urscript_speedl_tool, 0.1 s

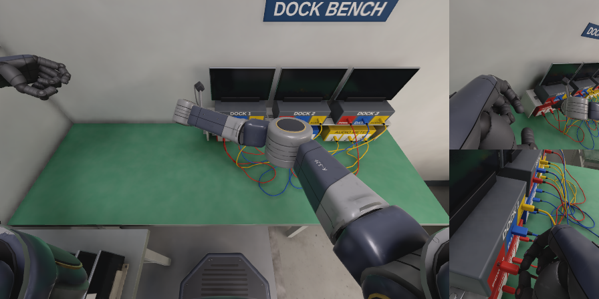R -2 548 518, -1 86 51, 100 4 -6, 0, tips 15 38 106, 19 54 109, 6 44 64, -10 40 57, -22 41 52. L -383 268 374, 82 56 -16, -19 0 -98, 12, tips 18 -28 107, 17 -66 108, 6 -43 74, -10 -40 66, -21 -39 59. Base. Head 0 54. Camera 1495, 0 81 59, 100 0 0

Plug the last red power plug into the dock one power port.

speedl(in_tool([0.012, -0.001, 0.007, 0.00, -0.01, 0.05]), a=5) # right
rq_move(255) # right
set_thumb([0.000, 0.000, 0.000]) # right
set_index([0.000, 0.000, 0.000]) # right
set_middle([0.000, 0.000, 0.000]) # right
set_ring([0.000, 0.000, 0.000]) # right
set_little([0.000, 0.000, 0.000]) # right
speedl(in_tool([-0.002, -0.004, 0.000, 0.00, 0.00, 0.00]), a=5) # left
rq_move(224) # left
set_thumb([0.000, 0.000, 0.000]) # left
set_index([0.000, 0.000, 0.000]) # left
set_middle([0.000, 0.000, 0.000]) # left
set_ring([0.000, 0.000, 0.000]) # left
set_little([0.000, 0.000, 0.000]) # left
set_base([0.000, 0.000, 0.00])
set_head([0.00, 0.00])
